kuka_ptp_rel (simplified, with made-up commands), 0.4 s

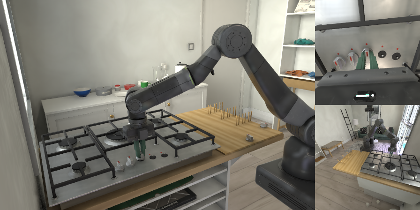R joints -69 51 62 0 67 64, 340 554 74, 0 -1 -100, 10 -100 1, 11. Torso joints 459. Base. Camera -428 799 519, 88 -37 -30, -40 -92 -4

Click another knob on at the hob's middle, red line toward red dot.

PTP_REL {A1 -0.12, A2 0.43, A3 0.65, A4 -0.12, A5 -1.46, A6 0.16}
GRIP(0.0)
